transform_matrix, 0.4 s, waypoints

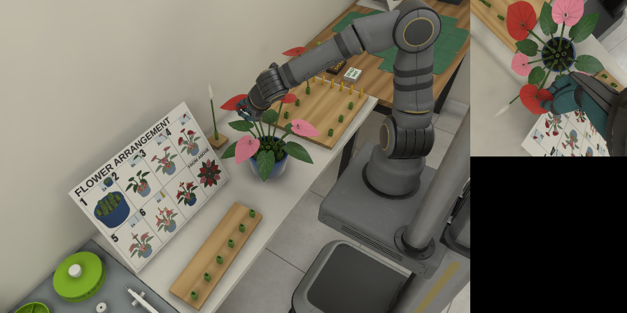R 492 96 280, 94 -11 -33, -34 -11 -94, 0, tips 13 35 103, 19 45 103, 4 44 103. Base. Camera -40 738 980, 45 -51 -74, -79 -60 -7
matrix: -0.064 -0.337 0.939 0.492 -0.989 -0.106 -0.106 0.096 0.135 -0.936 -0.326 0.280; gripper: 0.000; thumb: 0.013 0.035 0.103; index: 0.019 0.045 0.103; middle: 0.004 0.044 0.103
base: 0.000 0.000 0.000

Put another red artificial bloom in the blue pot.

matrix: -0.046 -0.341 0.939 0.494 -0.990 -0.106 -0.088 0.095 0.130 -0.934 -0.332 0.268; gripper: 0.001; thumb: 0.013 0.046 0.099; index: 0.018 0.039 0.101; middle: 0.003 0.041 0.102
